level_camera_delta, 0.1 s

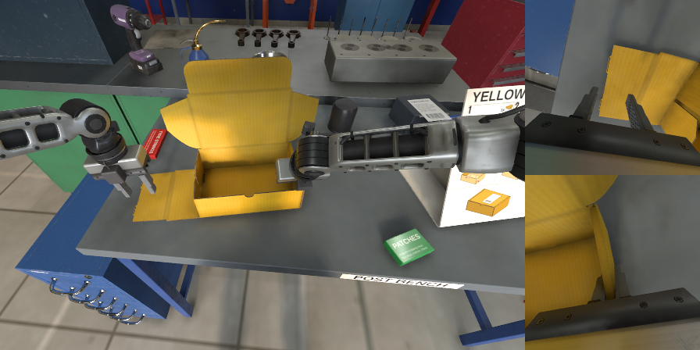R 81 474 406, -5 87 49, 99 0 11, 9. L -301 463 358, 8 100 0, 99 -8 11, 50. Base. Head 0 49. Camera 498, 0 75 66, 100 0 0

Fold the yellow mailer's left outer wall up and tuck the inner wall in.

R503522501501501500498 L501501503500500500500 B500500500
